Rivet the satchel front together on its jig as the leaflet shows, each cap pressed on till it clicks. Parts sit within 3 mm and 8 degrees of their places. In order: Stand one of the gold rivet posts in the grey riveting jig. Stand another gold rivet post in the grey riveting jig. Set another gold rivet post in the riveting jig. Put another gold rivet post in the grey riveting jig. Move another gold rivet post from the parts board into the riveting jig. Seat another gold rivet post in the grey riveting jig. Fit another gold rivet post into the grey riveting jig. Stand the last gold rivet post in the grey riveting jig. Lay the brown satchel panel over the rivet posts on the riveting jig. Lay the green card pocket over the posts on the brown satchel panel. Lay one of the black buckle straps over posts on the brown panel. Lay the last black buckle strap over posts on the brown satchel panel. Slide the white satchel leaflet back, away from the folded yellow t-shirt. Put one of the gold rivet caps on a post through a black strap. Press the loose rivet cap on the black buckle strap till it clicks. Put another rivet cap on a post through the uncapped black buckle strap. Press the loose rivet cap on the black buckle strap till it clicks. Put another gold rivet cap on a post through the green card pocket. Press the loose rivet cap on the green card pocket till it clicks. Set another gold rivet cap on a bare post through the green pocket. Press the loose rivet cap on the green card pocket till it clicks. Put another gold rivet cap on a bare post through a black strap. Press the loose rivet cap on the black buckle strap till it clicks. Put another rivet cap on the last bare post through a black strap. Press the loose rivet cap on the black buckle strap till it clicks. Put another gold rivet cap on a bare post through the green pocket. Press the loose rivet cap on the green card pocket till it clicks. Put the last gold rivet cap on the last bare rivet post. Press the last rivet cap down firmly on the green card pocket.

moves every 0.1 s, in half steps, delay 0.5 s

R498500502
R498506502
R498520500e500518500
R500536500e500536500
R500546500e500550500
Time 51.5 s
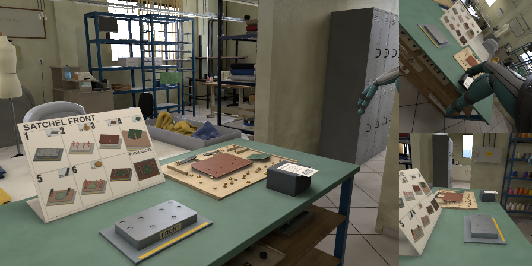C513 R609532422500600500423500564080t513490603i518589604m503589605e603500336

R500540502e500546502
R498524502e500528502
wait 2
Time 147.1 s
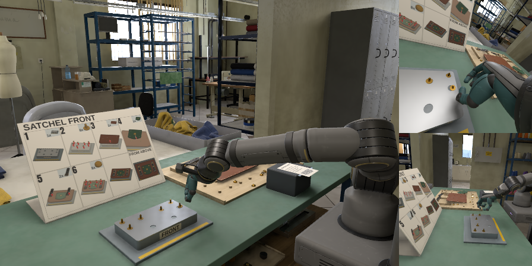C513 R492598449465594505494493600005t515527590i515552592m506536563e584542390

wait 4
R488508503
R476516502
R472528502
R476530502
R486526503
R494516502
R500508502
hold
hold
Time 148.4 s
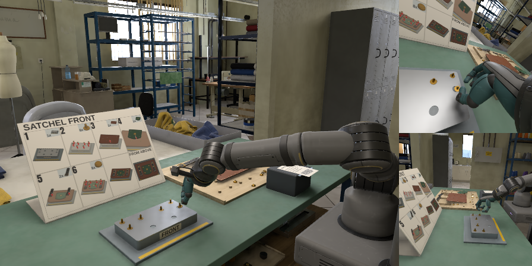C513 R489601449465594505494493600005t515527590i515552592m506536563e581544391

R500500502
hold
Rt500502500i500497500
Rt500504500i500495500
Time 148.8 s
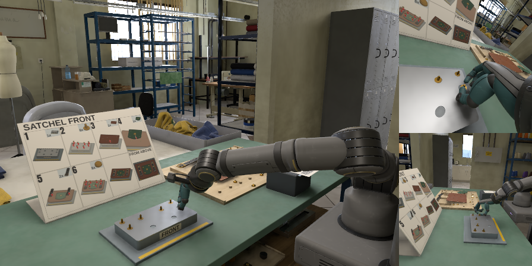C513 R487605449465594505494493600005t515527590i515552592m506536563e579546391

Rt500504500i501495500
Rt500503500i501495500
Rt500503500i501495500
Rt500503500i500495499
Rt500500499i500499499m500500499
Rt500502498i500498498m500500498
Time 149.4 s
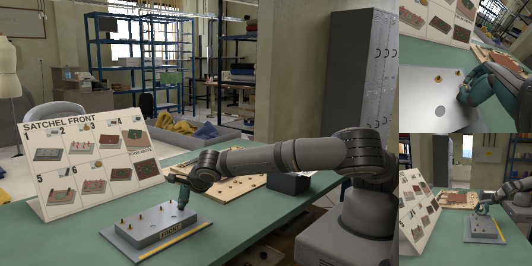C513 R487605449465594505494493600001t515529590i515549592m506536563e579546391

Rm500500497
Rt501504498i501496498
Rm500500497
Rt500503499
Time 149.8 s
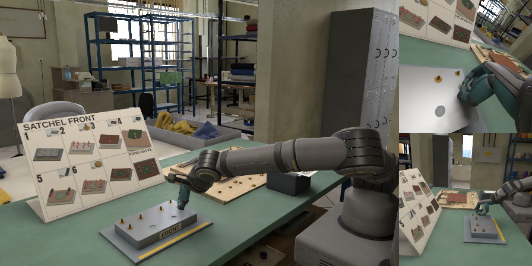C513 R487605449465594505494493600000t515531591i516545592m506536563e579546391

Rm500500497
hold
hold
R498500500
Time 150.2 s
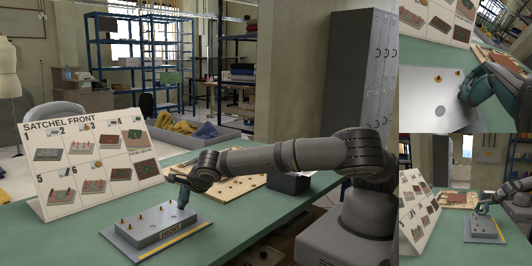C513 R487605449465594505494493600000t515531590i516545592m506536560e579546391

R496500498
R496502496
R496500496
R496500496
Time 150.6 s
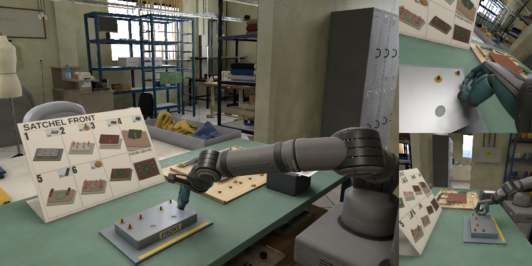C513 R487605449465594505494493600000t515531590i516544592m506537556e579546391

R496500496
hold
hold
Rt501502499i500497499
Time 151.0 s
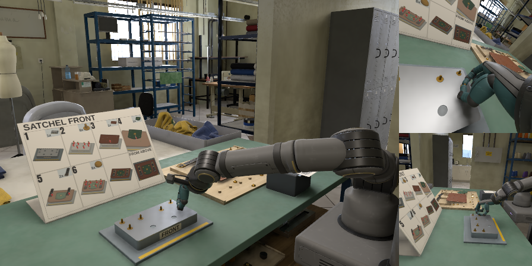C513 R487605448465594505494493600000t515531590i516545592m506536556e578547391

hold
Rt501503499
Rt501502499
Rt500501500i500499500
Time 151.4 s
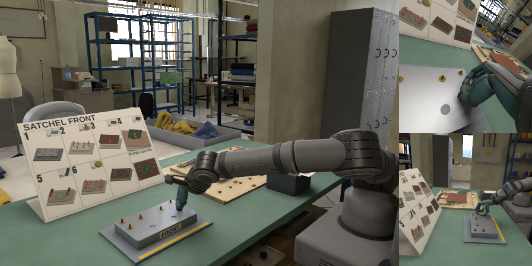C513 R486605448465594505494493600000t514531590i516545592m506536556e578547391

Rt500499500i500501500
Rt500498500
Rt500498500i500502500
Rt500497500i500503500
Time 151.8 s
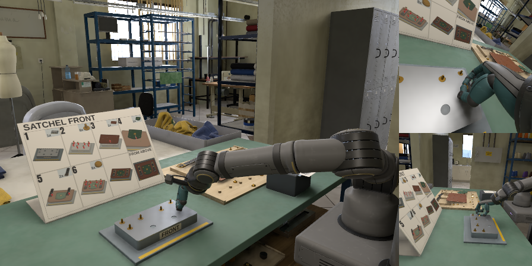C513 R486605448465594504494493600000t515531590i516545592m506536556e578547391

Rt500496500i500504500
R500500502t500498500i500504500
Ri499504500m500500503
Rm500500504
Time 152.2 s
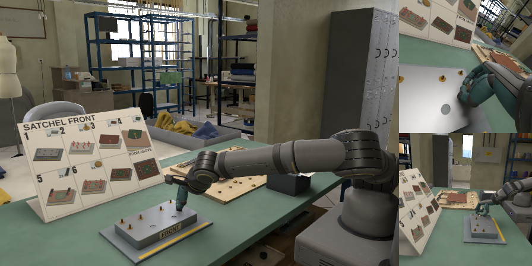C513 R486605447465594504493493600000t515530590i516546592m506536556e578547391

R500498502
R500490502
R504482504e504496498
R516472505m500500501e516486495
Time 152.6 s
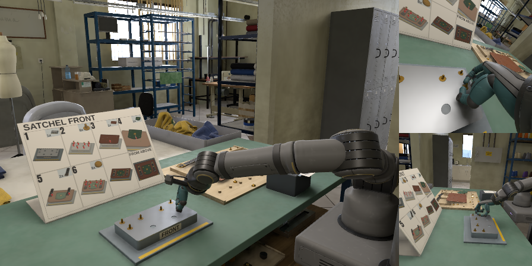C513 R486605447465594504493493600004t514527590i515551592m506536557e578547391

R531466508m499500502e526478492
R535470510e529476492
R531478510
R519490507m500500501
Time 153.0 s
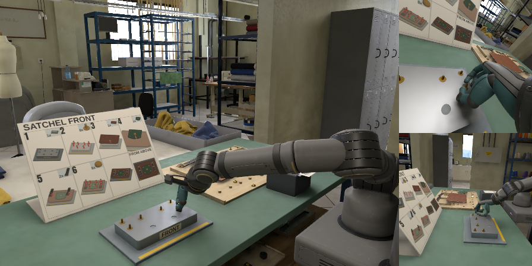C513 R486604447465594505493493600005t514527590i515553592m506536560e578547391

hold
hold
hold
hold
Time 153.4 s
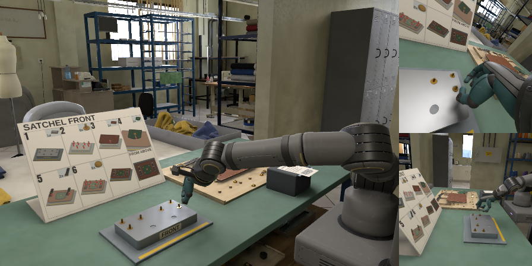C513 R491599448465594504493493600005t514527590i515553592m505536562e582544390

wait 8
R488506499
R476516498
R470526496
R476530498
R486526499
R494518500
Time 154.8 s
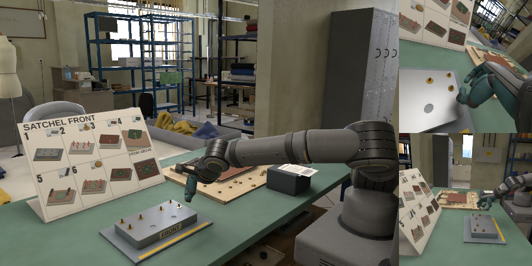C513 R492599449465594505494493600005t514527590i515553592m505536562e583543390

hold
R500502502
hold
hold
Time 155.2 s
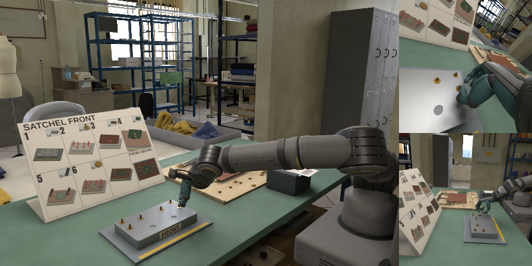C513 R488602448465594505494493600005t514527590i515553592m505536562e580546391

Rt500504500i501494499
hold
Ri501495500
Rt500502500i500495500
Rt500502500i500495500
Rt500503500i500499500
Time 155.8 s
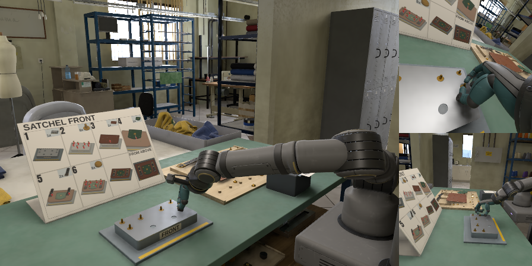C513 R487605448465594505494493600005t514527590i515553592m505536562e579547391

Rt500500499i500499498
Rt501501499i501497498m500500498
Rm500500497
Rt500503499
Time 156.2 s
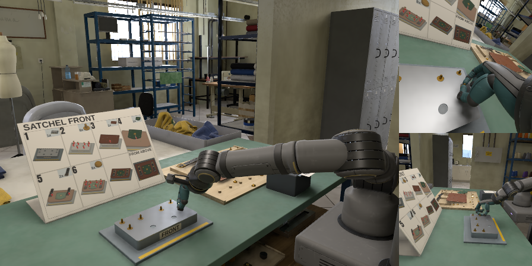C513 R487605448465594505494493600000t515531590i515546592m505536562e579547391

Rm500500497
hold
Ri500497499m500500497
R500500504
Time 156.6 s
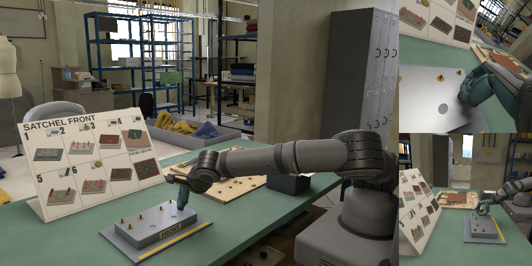C513 R487605448465594504494493600000t515531590i516545591m505536562e579547391

R498502506
hold
R498502506
R498502506
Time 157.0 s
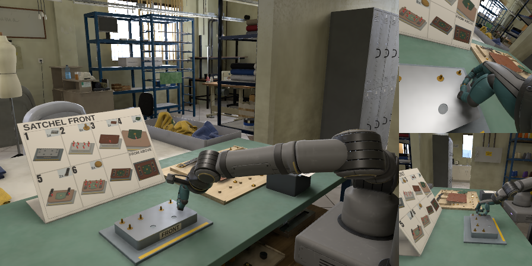C513 R487605448465594505494493600000t514531590i516545592m505536558e579547391

R498500506
hold
hold
Rt500501499i500499499
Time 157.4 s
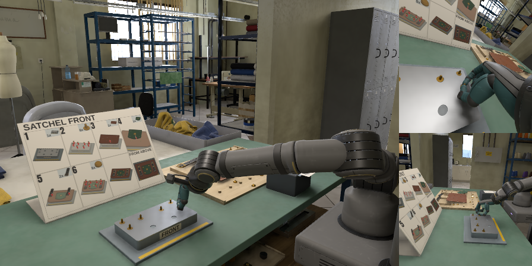C513 R487605448465594505494493600000t514531590i516545592m505536556e578547391

Rt500501500i500501500
Rt500499500
Rt500498500i500502500
Rt500497500i499502500
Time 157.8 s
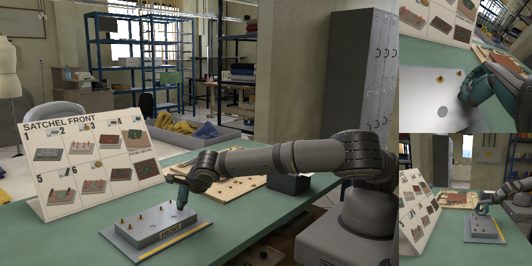C513 R487605449465594504493493600000t514531590i516544592m505536556e578547391

Rt500497500i499503500
Rt500496500i499504500
Rt501499500i500505500m500500502
hold
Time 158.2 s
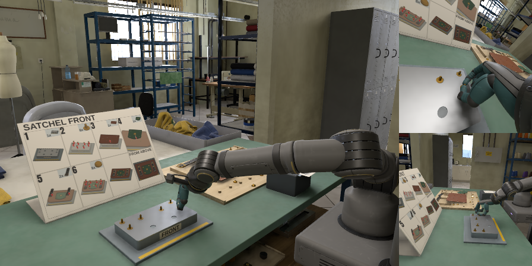C513 R486605449465594505494493600000t514530590i516546592m505536556e578547391

Ri500502500m500500505
R500496502
R500488502
R508478501m500501502
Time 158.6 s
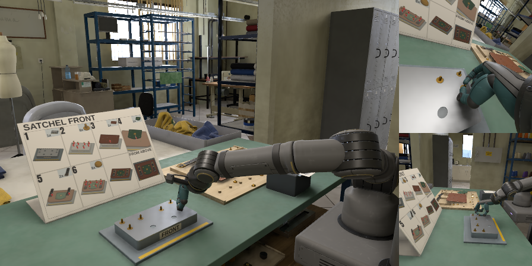C513 R486605449465594505494493600003t514527590i515549592m505536556e578547391

R522468502
R532466502
R532472502
R524484500
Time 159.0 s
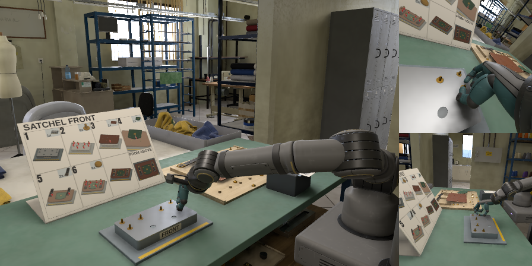C513 R486605449465594505494493600005t515527590i515552592m505536561e578547391

hold
hold
hold
R500470502t500502500i500498500
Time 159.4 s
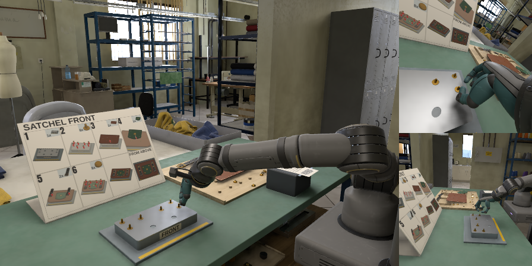C513 R489600449465594504493493600005t515527590i515552592m505537562e581544391

R500444502t500502499i500497498
R500446502t500501501i500498500
R500472502t500502499i500497499m500500499
Rt500506497i501494497m500500497
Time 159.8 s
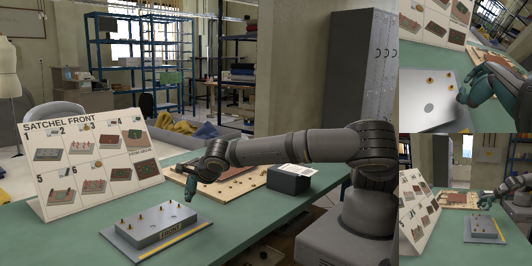C513 R492598449465594504493493600005t515527590i515552592m505537562e584542390

R500498504t500500499i500499500m500499500
Rt500498501i500502501m500500501
Rt500497502 B500499500
B500491500
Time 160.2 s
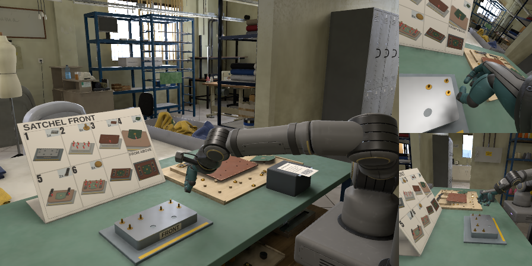C513 R492591449465594504493493600003t515528590i515550591m505537562e585540391

B500476499
B501460499
B501450499
B501447498
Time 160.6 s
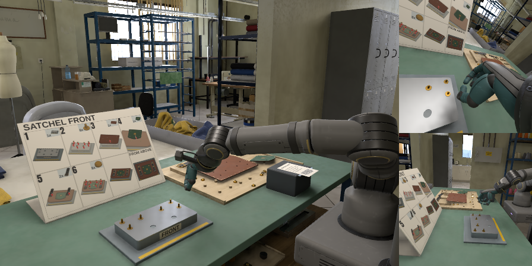C513 R492591449465594505494493600001t515529589i516549591m505536562e585540391

B501451498
B501461499
B500477500
hold
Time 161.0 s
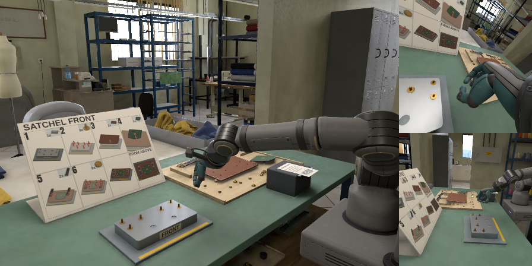C513 R500591457465594505494493600002t515529590i516550591m505537562e591539397

hold
hold
hold
hold
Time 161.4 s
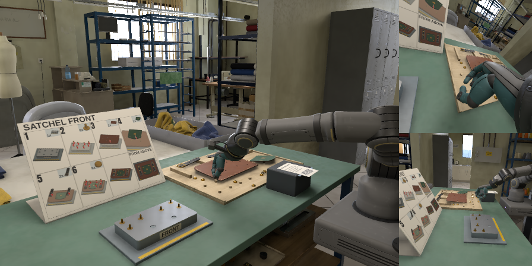C513 R514590471465594505494493600002t515529590i516550591m505537562e605540411

hold
R506500530
R514500559500502502500
R523500593500504502500
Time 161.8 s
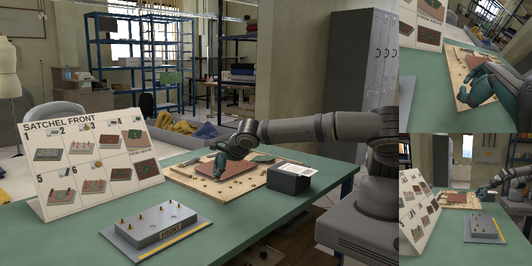C513 R514591471465594505494493600002t515529590i516550591m505537562e606540413

R528498612500504502500
R529498624500504502500
R531500630500504502500
R531500630500506502500
R531500630500506502500
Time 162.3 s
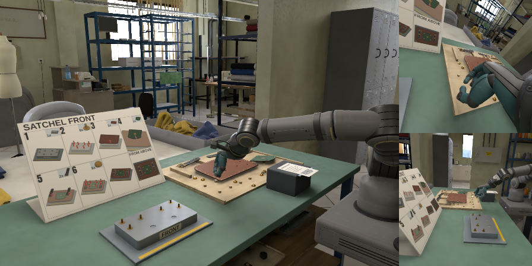C513 R515591475465594505494493600002t515529590i516550591m505537562e606538414

R529500628500504504500
R529498628500504504500
R531498628500504504500
R531498628500506502500
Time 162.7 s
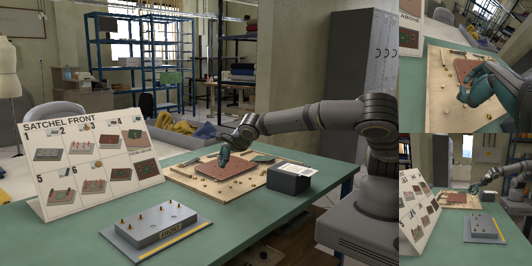C513 R520591499464593506497493600002t515529590i516550591m505537562e601532425

R533500628500506502500
R531498628500504504500
R531498628500504504500
R531498628500504504500
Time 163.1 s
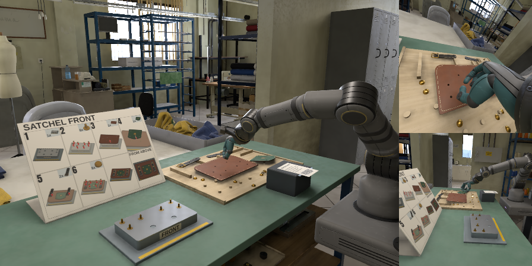C513 R525591519463593507500493600002t515529590i516550591m505537562e597528435

R531500626500504502500
R531500626500504502500
R531500626500504504500
R531500628500506504500
